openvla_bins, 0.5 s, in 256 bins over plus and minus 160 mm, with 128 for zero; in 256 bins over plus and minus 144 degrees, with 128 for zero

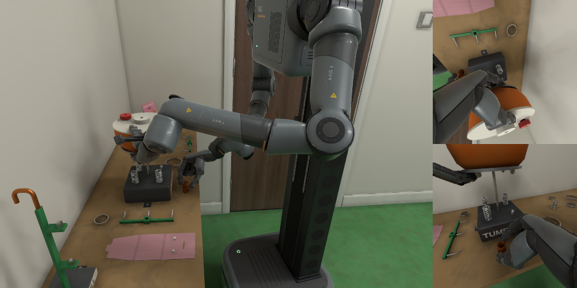R -101 132 957, -31 94 -15, -87 -21 44, 13, tips 16 26 124, 25 65 125, 6 45 64, -13 42 57. L -241 -15 818, -54 -46 71, 1 -84 -54, 69, tips 16 -15 123, 28 -99 124, 6 -101 124, -18 -102 121. Base. Camera 579, 0 -90 -44

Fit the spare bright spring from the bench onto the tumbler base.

136 72 128 129 129 128 70 128 124 128 128 132 128 128 128 135 128 127 134 128 128 128 128 128 128 144 128 128 128 128 128 127 128 128 128 127 129 129 128 128 128
